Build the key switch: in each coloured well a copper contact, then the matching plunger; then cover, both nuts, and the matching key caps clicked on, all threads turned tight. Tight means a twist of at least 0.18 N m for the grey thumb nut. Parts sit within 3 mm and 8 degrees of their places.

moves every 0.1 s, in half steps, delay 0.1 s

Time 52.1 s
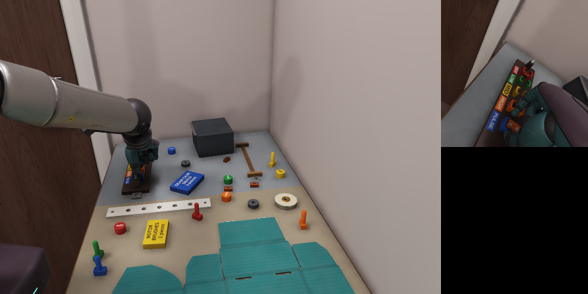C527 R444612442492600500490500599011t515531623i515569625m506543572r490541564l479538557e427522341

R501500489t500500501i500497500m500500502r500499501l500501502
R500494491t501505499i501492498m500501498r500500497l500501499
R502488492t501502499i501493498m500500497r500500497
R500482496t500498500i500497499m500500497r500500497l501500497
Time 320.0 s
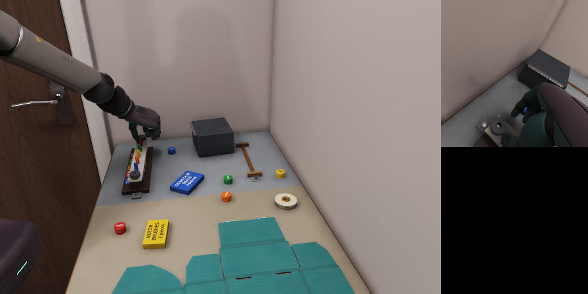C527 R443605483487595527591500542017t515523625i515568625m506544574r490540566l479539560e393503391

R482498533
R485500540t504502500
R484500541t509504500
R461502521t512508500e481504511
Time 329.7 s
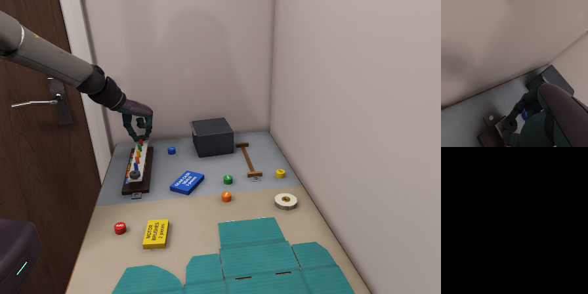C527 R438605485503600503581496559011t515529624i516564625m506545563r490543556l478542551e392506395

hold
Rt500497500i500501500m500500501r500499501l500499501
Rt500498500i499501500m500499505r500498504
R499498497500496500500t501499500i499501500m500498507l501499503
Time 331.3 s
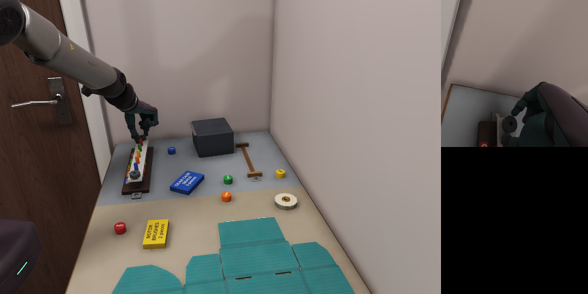C527 R438604485501600504533496594018t515523624i515570625m507543574r490540566l479540559e416507383

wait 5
R496498498t500504500i500496500
hold
Rt500504500i500496500
Rt500503500i500496500
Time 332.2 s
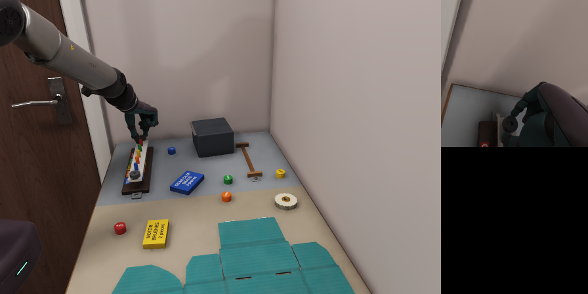C527 R438605485501600504533496594014t515526624i515567625m507543574r490540566l479540559e416507383

Rt499503500i500495500
Rt500501500i500501500
Rt501510497i502488496m500500499r500500499l500500499
Rt502522492i504477491m500500497r500500497l500500497
Rt503530488i505469486
Rm500500497r500500497l501500498
R498498499500506500500i505470487m500500497r500500497l501501498
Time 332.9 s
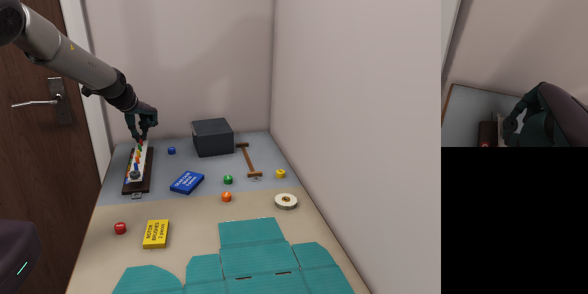C527 R438605485501600504533496594008t515530624i516564625m507543572r490540564l479540557e416507383

R498498499500516500500m500500497l501501498
R498498499500526500500t506529488m500500497r500500497l500500498
R499498497500532500500m500500497l500500498
R499498497500536500500m500500497r500501497l500500498
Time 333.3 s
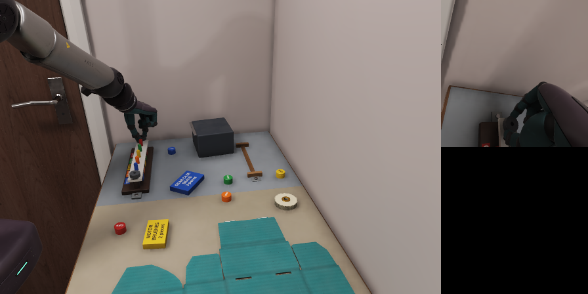C527 R438605485501600504540496592008t514530624i515564625m507544568r490540561l479540554e412506384

R498498499500536500500
R498498499500536500500t504529488m500500497r500501498l500501498
R498498499501536498500
R498496499501536498500m500501498r500501498
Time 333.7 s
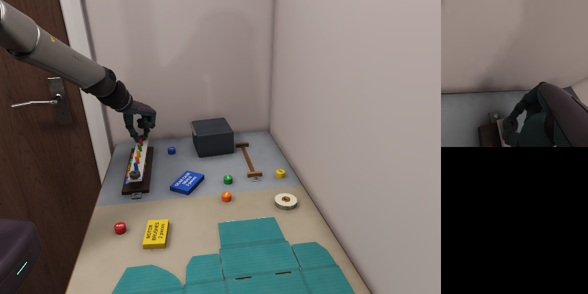C527 R438605485501600503557497582008t515530624i515564625m507544565r490541558l479541552e402505389

R498496499501534498500
R498498499500534500500
R498498499500534500500
R498498499500530500500
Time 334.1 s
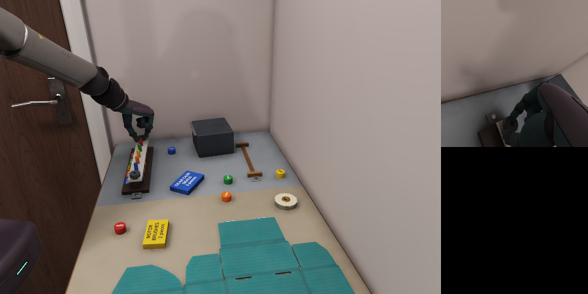C527 R438605485502600503572496569009t515530624i515564625m507544563r490542556l478541551e394505393

hold
hold
hold
hold
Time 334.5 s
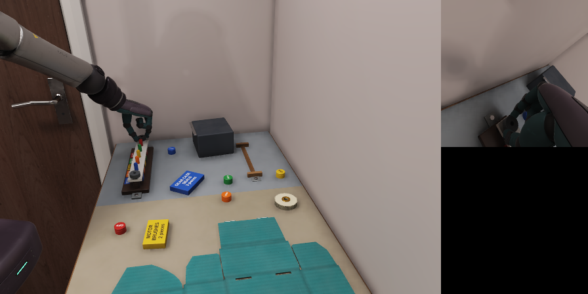C527 R438605485503600503580496559009t515530624i515564625m507545563r490542556l478541551e391506395

hold
Rt502515495i503484495
Rt501500500i500499500
Rt500498500i500502500
Rt500496500i500504500
R499498497
Ri500502500
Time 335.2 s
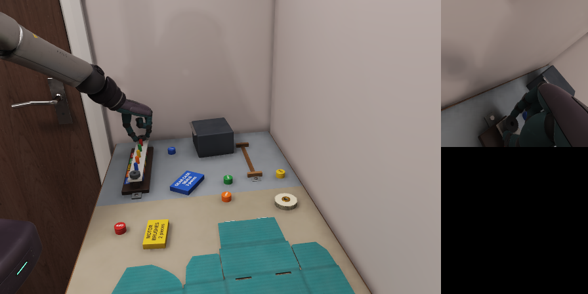C527 R438605485503600503581496559013t515528624i515566625m507545563r490542556l478541551e391506395

Rt500498500m500499505r500499502l500498502
Ri500501500m500498507r500498506l500498505
R501498498500490500500m500499507r500499505l500499504
R501496498500468500500t500499501m499500506
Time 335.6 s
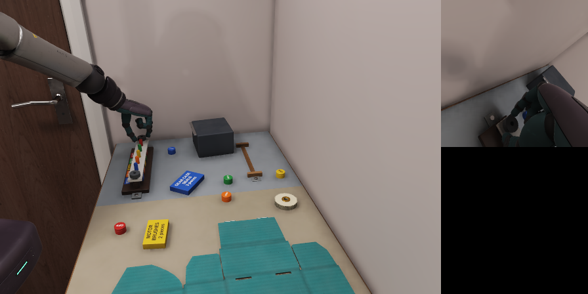C527 R438605485503600503581496559016t515525624i515569625m507544566r490541557l478540552e391506395

R501494498500448500500m499501504r500500502l500500502
R500496496500436500500m500500502r500500502
R500498496500430500500m500501501r500500502
R499498497501430498500r500500502l501500502
